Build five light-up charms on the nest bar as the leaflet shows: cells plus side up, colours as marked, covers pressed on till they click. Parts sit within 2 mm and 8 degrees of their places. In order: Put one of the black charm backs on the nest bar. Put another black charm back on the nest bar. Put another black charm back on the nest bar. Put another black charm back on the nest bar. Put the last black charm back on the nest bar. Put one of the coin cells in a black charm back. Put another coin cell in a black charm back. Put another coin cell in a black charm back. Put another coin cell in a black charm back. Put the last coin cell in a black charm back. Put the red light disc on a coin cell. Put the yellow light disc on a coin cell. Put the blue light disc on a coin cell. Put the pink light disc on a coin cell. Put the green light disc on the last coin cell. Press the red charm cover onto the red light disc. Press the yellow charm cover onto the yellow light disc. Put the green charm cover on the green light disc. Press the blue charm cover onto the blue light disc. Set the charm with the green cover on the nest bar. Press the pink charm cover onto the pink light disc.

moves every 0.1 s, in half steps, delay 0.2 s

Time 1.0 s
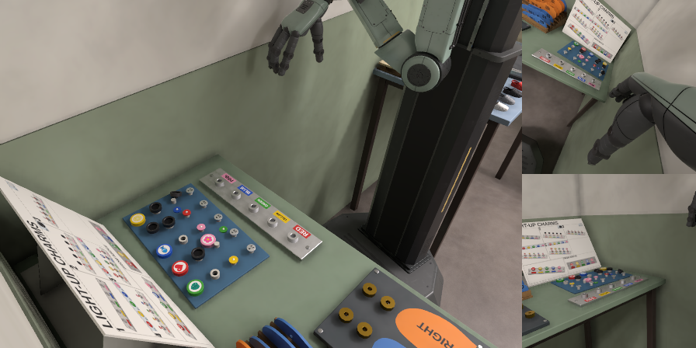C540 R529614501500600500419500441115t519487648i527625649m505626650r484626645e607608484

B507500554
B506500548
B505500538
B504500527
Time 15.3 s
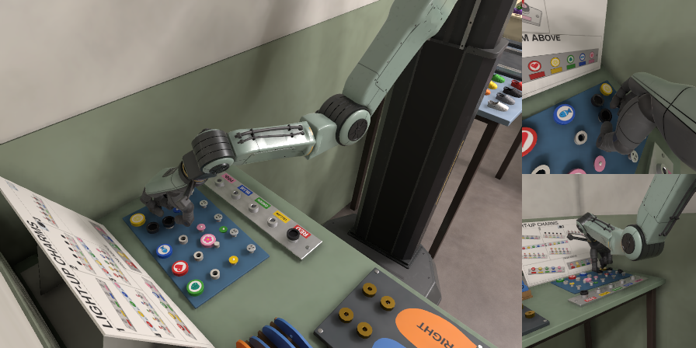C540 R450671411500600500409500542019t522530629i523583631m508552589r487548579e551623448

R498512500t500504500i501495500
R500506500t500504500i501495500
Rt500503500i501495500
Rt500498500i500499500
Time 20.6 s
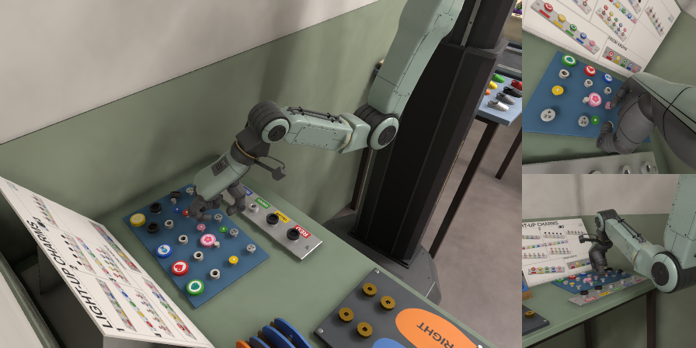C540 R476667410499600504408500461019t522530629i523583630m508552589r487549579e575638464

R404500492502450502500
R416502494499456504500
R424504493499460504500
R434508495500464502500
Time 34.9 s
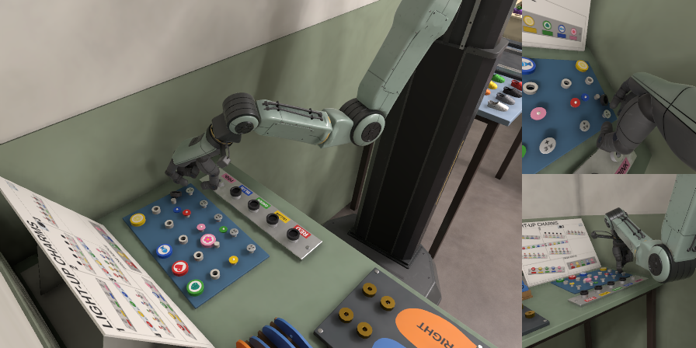C540 R459667436502600503403501526019t522530629i523583631m508553589r487548580e564634464

hold
R502500500
hold
R500504500
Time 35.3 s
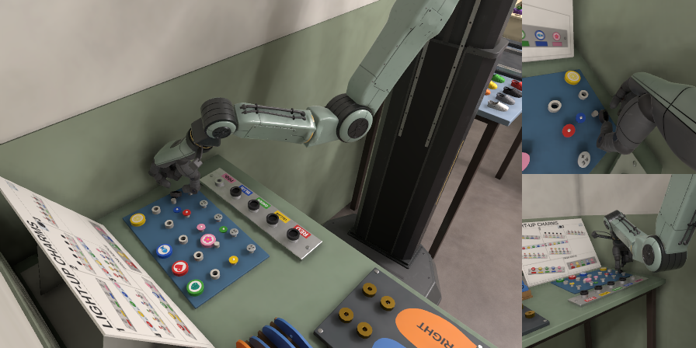C540 R450669435501600500406501535019t522530629i523583631m508553589r487548580e557631462

R496512499
R492522499
R494524499
R498522500t500501500i500498500
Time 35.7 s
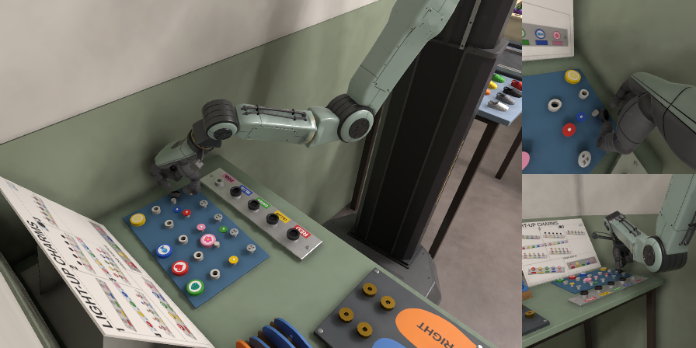C540 R450671435500600500406500534019t522530629i523583631m508553589r487548580e558631462

R500516500t500505500i500495500
hold
R500502498i500495500
Rt500498499i500499499
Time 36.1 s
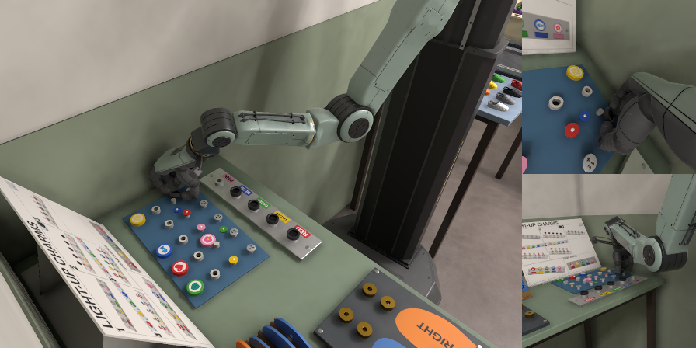C540 R449675435500600500406500534017t522531629i523581631m508553589r487548580e558631462

R500500500t501500499i501497499m500500498r500500497
Rm500500496r500500496
Rt500503499
Rt500503499i500497499m500500496r500500496
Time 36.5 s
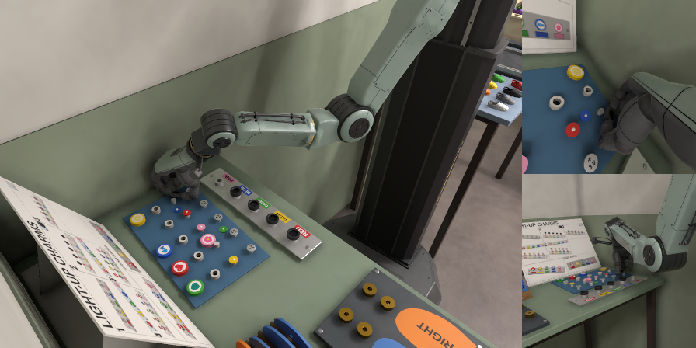C540 R449676435500600500406500534015t522532628i523579630m508553589r487548579e558631462

R500498500m500500496
R500488500m500500496r500501497
R502474500502500500500m500500497r500501498
R514468504512490504500
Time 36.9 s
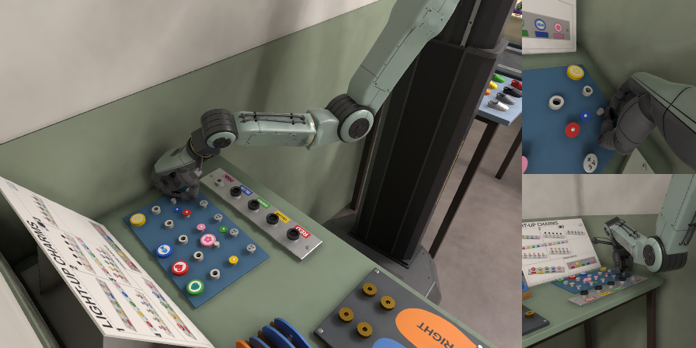C540 R449676435500600500406500534013t522533628i523578630m508553583r487548574e558631462

R531470510523478505500
R555480522533468507500
R574492531541462508500
R582502534545458508500
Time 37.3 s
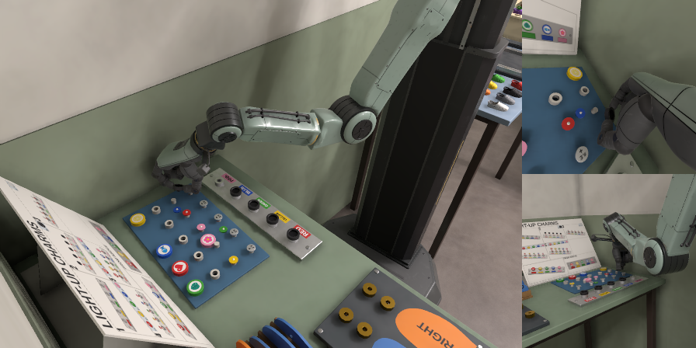C540 R452669437497600509404495526013t522534628i523578630m508553580r487549572e561633462

R582506534545460508500
R568506530538466505500
R549506523528474504500
R524504514516486502500
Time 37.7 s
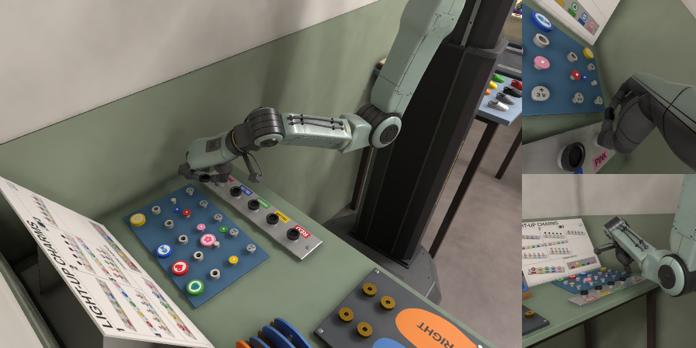C540 R469668445483591537401485493013t522534628i523578630m508553580r487549572e581641469

R508504503
hold
hold
R500506502504502488500
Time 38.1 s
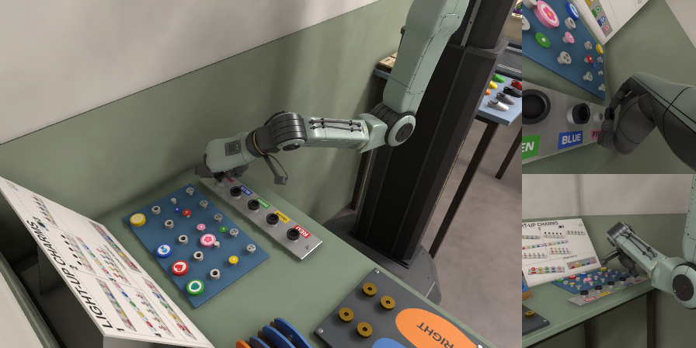C540 R475668448476585546403485479013t522534628i523578630m508553580r487549572e590642474

R497514504507502481500
R497518504506500487500
R500516502r500501499
R502510502t500501500i500499500r500500499
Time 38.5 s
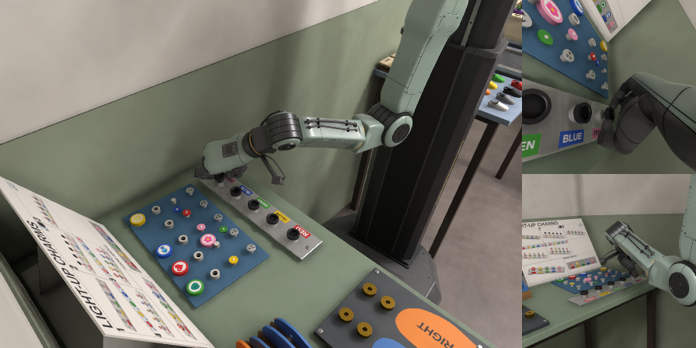C540 R475670449483586549402492480013t522534628i523578630m508553580r487549572e586642472

R500504500t500499500i500501500r500499500
Rr500499501
Rt500499500i500501500
R500500500t500498500i500501500
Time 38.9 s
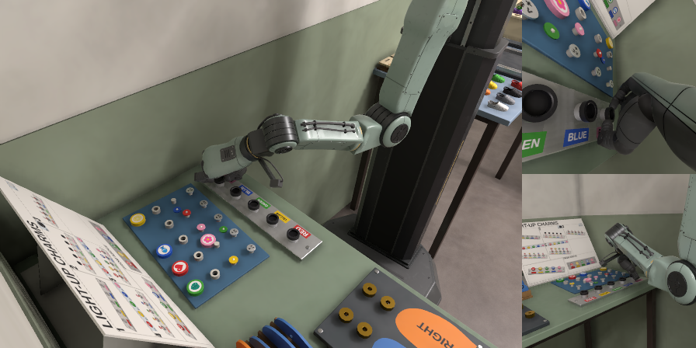C540 R475673449485585550402494479014t522533629i523579631m508553580r487549571e586642472

Rt500496501i499503500
Rt500497500
Rt500499500i500502500m500500503r500500503
R500496500t500499500i500502500m500500506r500500505
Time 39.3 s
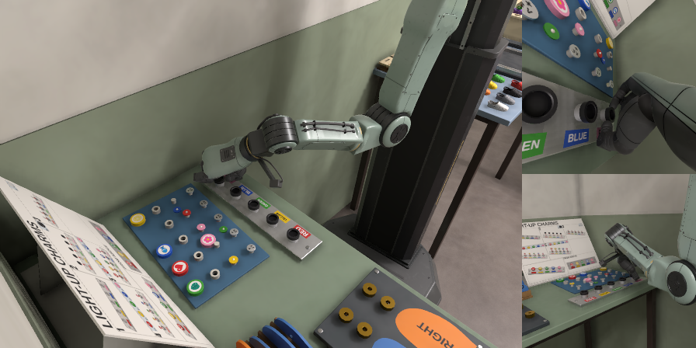C540 R475673449485585550402494479017t522531629i523581631m508553580r487549572e586642472

R500484500m500500507r500499505
R503472492498500500500t500503500i500497500m500500506r500499505
R512472473490500497500t500505500i501495500r500500503
R521478449481498493500i501495500
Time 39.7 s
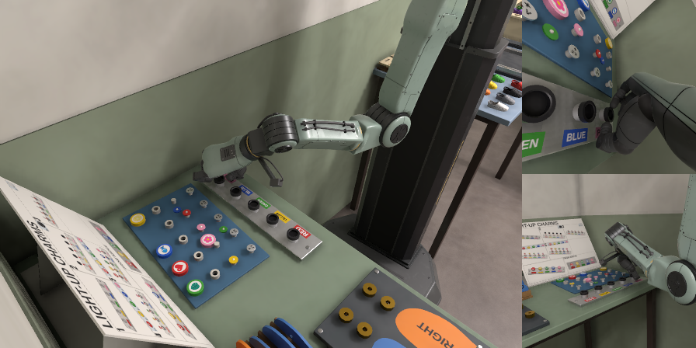C540 R475671449484585550402494479021t522529629i523584631m508552586r487549577e586642472

R533488426473496490500t500503500i501495500
R539494411469498490500
R540496405469498490500t500502500
R540498403467496489500t500502500
